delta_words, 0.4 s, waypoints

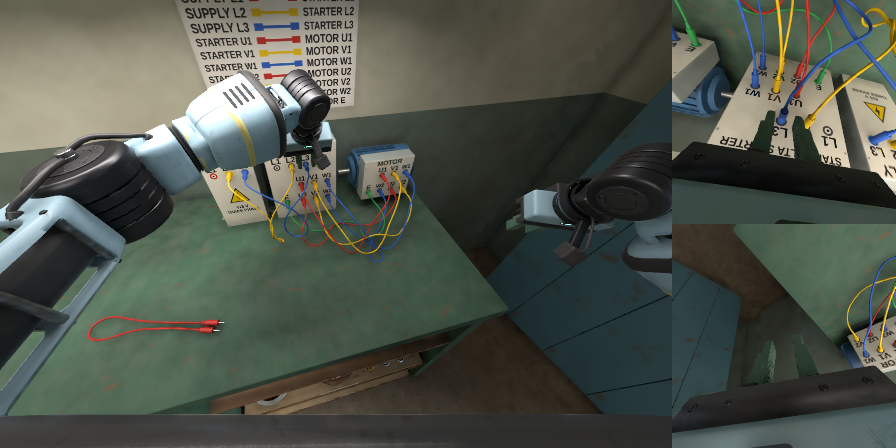R 389 340 323, 11 87 48, -97 0 22, 26. L -79 314 531, -11 87 47, -97 1 -25, 25. Base. Head 0 46. Camera 1347, 0 72 70, 100 0 0

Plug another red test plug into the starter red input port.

R right 0 L left 32 up 1 near 68 cw 16 B500500500
